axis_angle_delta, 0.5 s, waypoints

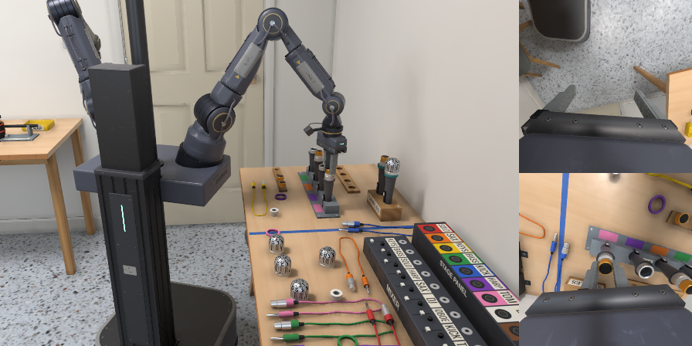R 138 -580 154, 0 0 -100, 76 65 0, 25. L 337 427 288, 0 0 -100, 0 100 0, 110. Base. Camera -1307 -731 734, 89 24 -38, 27 -96 0

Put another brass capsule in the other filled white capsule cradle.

right position: 0.0 0.1 -0.2; rotation: -0.73 -0.53 0.43 0.1; gripper: 4.1
left position: 0.0 0.0 0.0
base: 0.0 0.0 0.0
